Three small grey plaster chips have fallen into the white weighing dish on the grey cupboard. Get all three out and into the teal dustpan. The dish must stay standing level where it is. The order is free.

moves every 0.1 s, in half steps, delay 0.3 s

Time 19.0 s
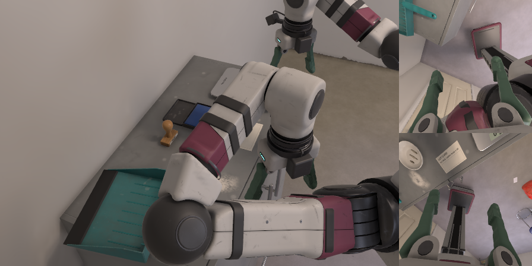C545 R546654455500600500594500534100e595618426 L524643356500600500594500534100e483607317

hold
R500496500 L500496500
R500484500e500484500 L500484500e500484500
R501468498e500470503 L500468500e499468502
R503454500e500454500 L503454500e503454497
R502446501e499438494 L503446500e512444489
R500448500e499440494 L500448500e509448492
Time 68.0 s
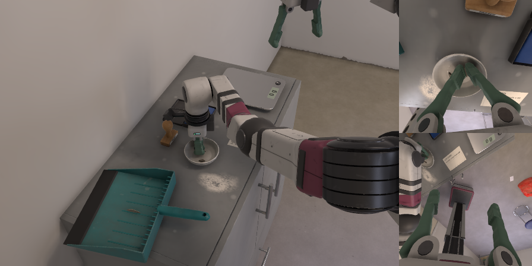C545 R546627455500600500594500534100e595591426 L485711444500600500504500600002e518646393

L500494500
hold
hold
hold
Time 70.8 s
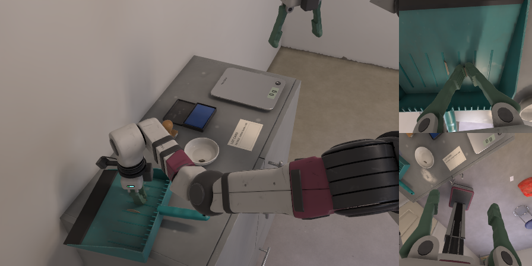C545 R546627455500600500594500533100e595591426 L447712403500600500504500600002e494652364

hold
hold
hold
hold
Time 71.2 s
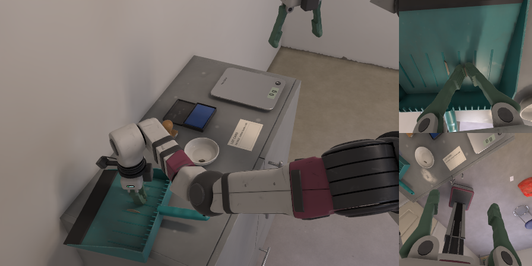C545 R546627455500600500594500534100e595591426 L447712403500600500505500600002e494652363

hold
hold
L505476504
L511450509500498500500
L525436520500496500500
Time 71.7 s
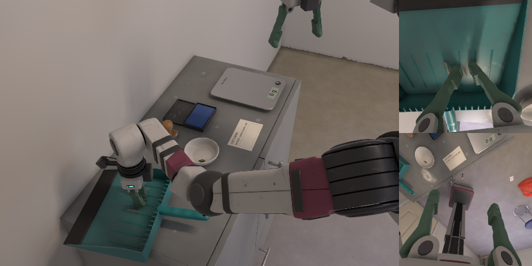C545 R546627455500600500594500534100e595591426 L447712403500600500505500600014e494652363

L542434534500494500494
L557446547501492498500
L568462556500490497500
L573480562498490499500
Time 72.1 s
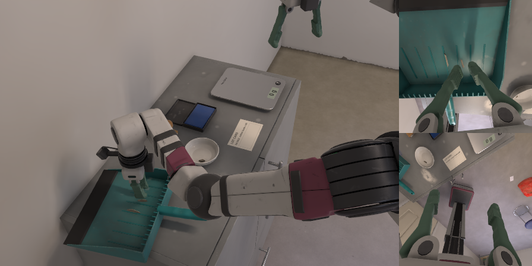C545 R546627455500600500594500534100e595591426 L449703406499600500503500600014e492652361

L573492565500490500500
L573504562500490500500
L571514558500490500500
L564522552501492498500
